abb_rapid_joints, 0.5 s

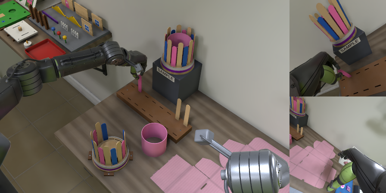R joints 91 66 -52 111 -101 98 -140, 453 -319 399, 0 0 -100, 100 0 0, 96, tips 15 -12 123, 21 106 124, 4 106 125, -13 107 122, -28 104 102. L joints 73 32 -74 51 52 -48 32, 720 296 123, 10 2 -99, -99 -9 -10, 3, tips 15 -34 124, 16 -59 125, 6 -43 74, -10 -40 66, -22 -39 60. Torso joints 427. Base. Camera 72 -393 1015, 48 49 -73, 71 -70 0
T_ROB_R: MoveAbsJ [90.9,66.3,-52.4,111.3,-101.4,98.5,-140.4], vmax, fine, tool0;
T_ROB_R: g_MoveTo 96.0;
T_ROB_R: Set_thumb [15.0,-12.1,123.1];
T_ROB_R: Set_index [21.1,105.6,124.2];
T_ROB_R: Set_middle [4.0,106.3,125.3];
T_ROB_R: Set_ring [-12.5,106.7,121.6];
T_ROB_R: Set_little [-28.1,104.4,102.2];
T_ROB_L: MoveAbsJ [73.0,31.5,-73.5,51.0,52.3,-48.2,31.9], vmax, fine, tool0;
T_ROB_L: g_MoveTo 2.8;
T_ROB_L: Set_thumb [15.0,-33.6,124.0];
T_ROB_L: Set_index [15.6,-59.3,125.4];
T_ROB_L: Set_middle [6.1,-43.5,74.2];
T_ROB_L: Set_ring [-10.1,-40.4,66.1];
T_ROB_L: Set_little [-21.7,-39.4,59.6];
Set_torso [427.0];
Set_base [0.0,0.0,0.0];

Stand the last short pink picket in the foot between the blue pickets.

T_ROB_L: MoveAbsJ [72.2,31.0,-73.5,50.1,52.0,-47.1,31.9], vmax, fine, tool0;
T_ROB_L: g_MoveTo 0.0;
T_ROB_L: Set_thumb [15.0,-39.7,124.1];
T_ROB_L: Set_index [17.0,-51.2,125.6];
T_ROB_L: Set_middle [6.0,-43.5,74.3];
T_ROB_L: Set_ring [-10.1,-40.4,66.2];
T_ROB_L: Set_little [-21.6,-39.4,59.4];
Set_base [0.0,0.1,0.0];
